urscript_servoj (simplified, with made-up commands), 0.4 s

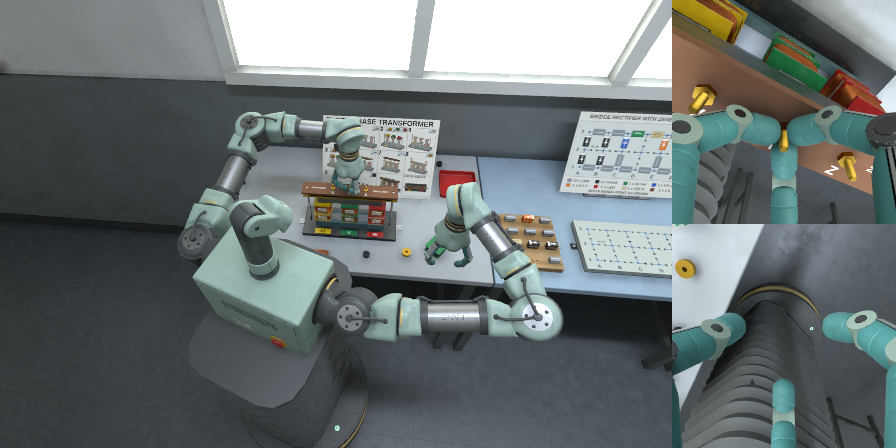R joints 130 73 -105 127 -113 127 -10, 333 -359 250, 0 0 -100, -94 -33 0, 60, tips 0 -38 147, 33 19 147, -33 19 147. L joints 104 13 -92 89 -111 110 30, 488 -2 199, -2 -2 -100, 98 -19 -2, 6, tips 0 11 133, 10 -6 133, -9 -5 133. Torso joints 316. Base. Camera -287 -358 1175, 52 28 -81, 43 -90 -3
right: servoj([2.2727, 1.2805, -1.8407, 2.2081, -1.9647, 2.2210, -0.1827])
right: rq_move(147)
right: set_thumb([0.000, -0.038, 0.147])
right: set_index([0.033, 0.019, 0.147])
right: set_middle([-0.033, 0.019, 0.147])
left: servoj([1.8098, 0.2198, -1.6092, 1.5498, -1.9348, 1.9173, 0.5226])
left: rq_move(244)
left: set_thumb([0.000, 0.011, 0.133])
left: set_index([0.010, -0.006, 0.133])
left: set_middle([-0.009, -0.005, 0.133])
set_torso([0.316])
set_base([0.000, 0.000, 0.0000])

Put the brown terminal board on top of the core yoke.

right: set_thumb([0.000, -0.039, 0.146])
right: set_index([0.034, 0.019, 0.147])
right: set_middle([-0.032, 0.019, 0.147])
left: servoj([1.7926, 0.2207, -1.6140, 1.5560, -1.9444, 1.9034, 0.5332])
left: rq_move(255)
left: set_thumb([0.000, 0.001, 0.125])
left: set_index([-0.006, 0.003, 0.120])
left: set_middle([0.007, 0.001, 0.121])
set_base([0.000, 0.000, -0.0001])
